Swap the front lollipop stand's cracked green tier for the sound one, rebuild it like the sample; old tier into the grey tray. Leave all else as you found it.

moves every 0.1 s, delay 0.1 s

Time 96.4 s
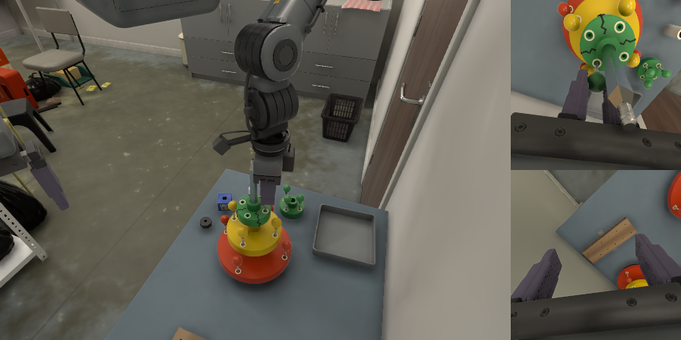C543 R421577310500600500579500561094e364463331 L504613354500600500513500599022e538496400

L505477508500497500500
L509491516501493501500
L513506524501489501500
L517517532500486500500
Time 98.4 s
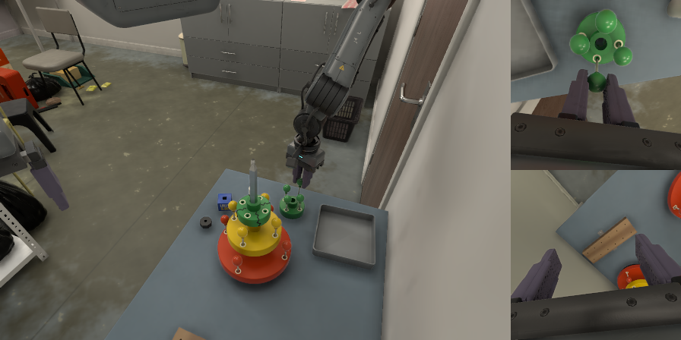C543 R421577310500600500579500561094e364463331 L531653405500600500427500569022e570533444

hold
L500501500
L499503500
L499505500
L499506499
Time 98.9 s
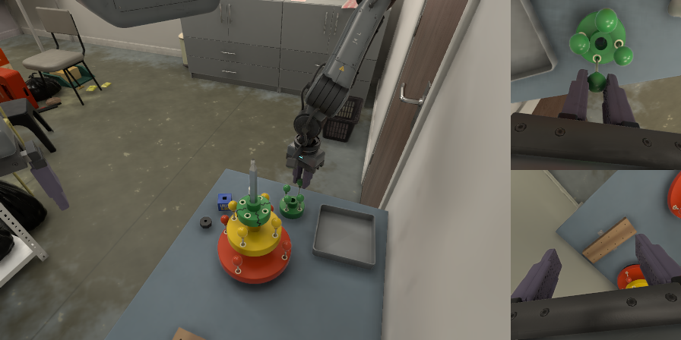C543 R421577310500600500579500561094e364463331 L531654404500600500427500569022e569533443

L500506499
L500505500
L500505501
L500506500
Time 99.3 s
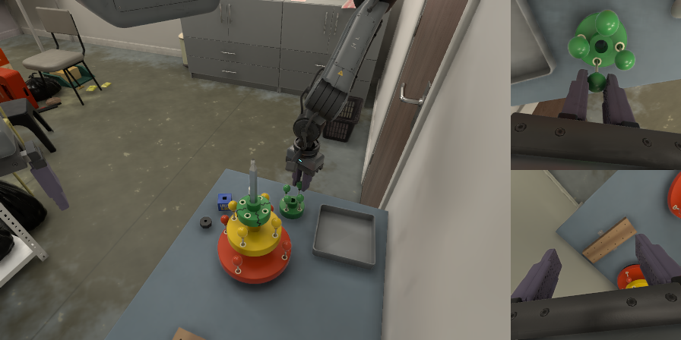C543 R421577310500600500579500561094e364463331 L531656404500600500427500569022e569534443

L500506500
L500505500
L500504500
hold
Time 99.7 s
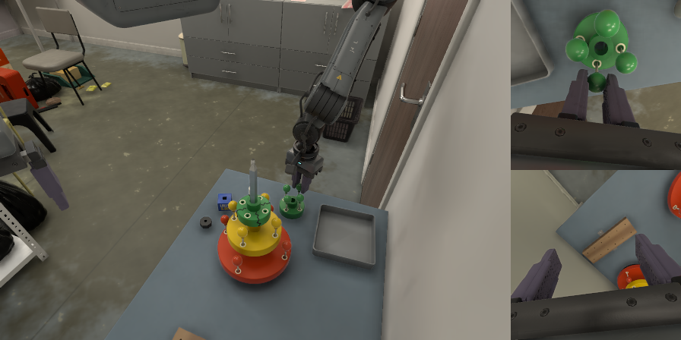C543 R421577310500600500579500561094e364463331 L531659404500600500427500569022e568536443

hold
L500499500500500500540
L500499500500500500540
L500500500500500500540
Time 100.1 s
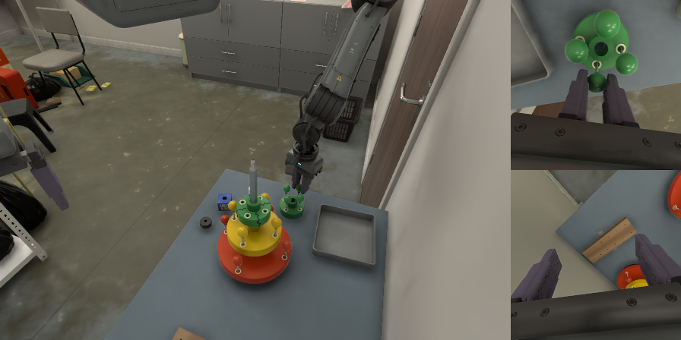C543 R421577310500600500579500561094e364463331 L531659404500600500427500569022e568536443

L500500500500500500540
L500500500500500500540
L500500500500500500540
L500500500500500500540
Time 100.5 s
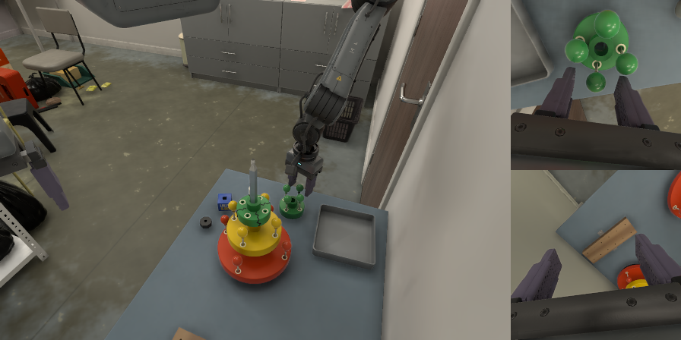C543 R421577310500600500579500561094e364463331 L531659404500600500427500569058e568536443

L500500500500500500532
hold
hold
hold
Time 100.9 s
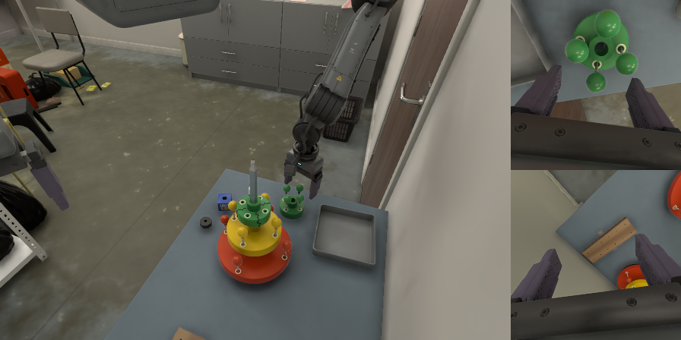C543 R421577310500600500579500561094e364463331 L531659404500600500427500569089e568536443

hold
hold
L500492500
L500480500
L500471497499500501500
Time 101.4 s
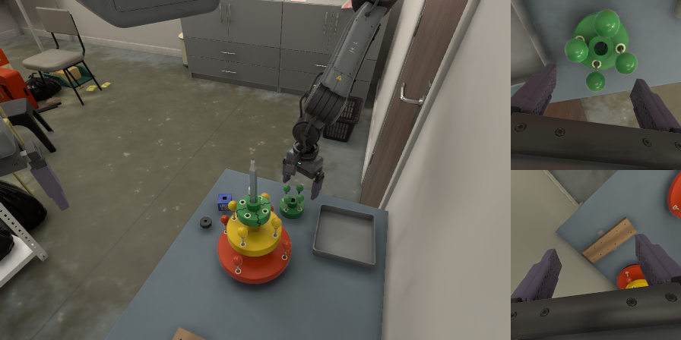C543 R421577310500600500579500561094e364463331 L531658404500600500427500569094e568536443

L497468494498502502500
L493472487495504505500
L489479479492506508500
L487483475491508510500
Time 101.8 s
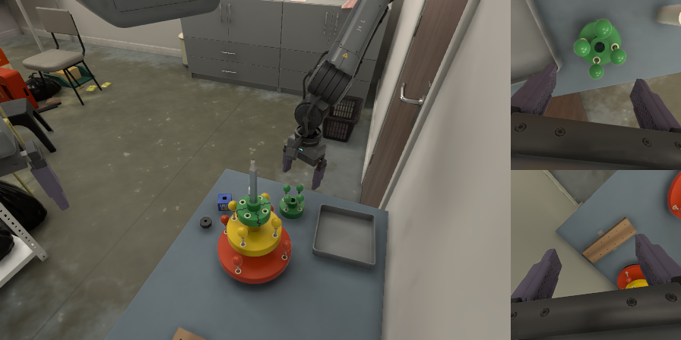C543 R421577310500600500579500561094e364463331 L529645401496600496429500571094e572528446

L486483472490509511500
L486482473491509512500
L485482473491509512500
L485482473491509512500
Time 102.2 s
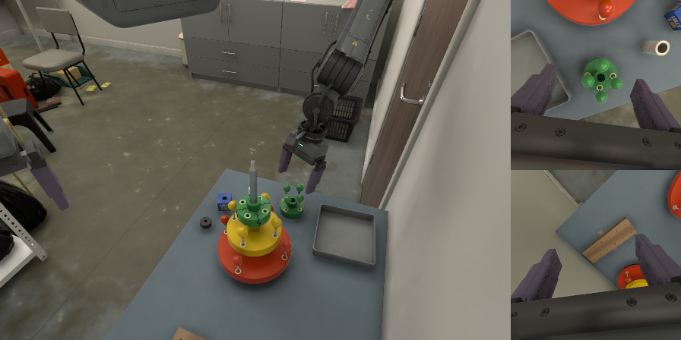C543 R421577310500600500579500561094e364463331 L523637390478596484439500580094e574525450

L485482474492509513500e500496498
L485481474492508513500
L485481474492508513500
L485482475493509514500
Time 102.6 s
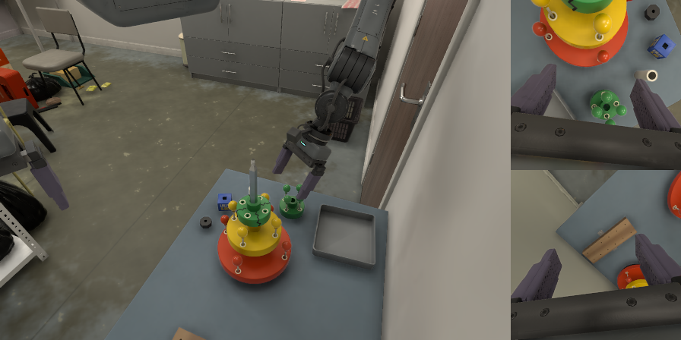C543 R421577310500600500579500561094e364463331 L517629378458588476451500587094e574524449

L485481475494509514500
L486481476494508513500
L487482478495507512500
L489487483497506510500
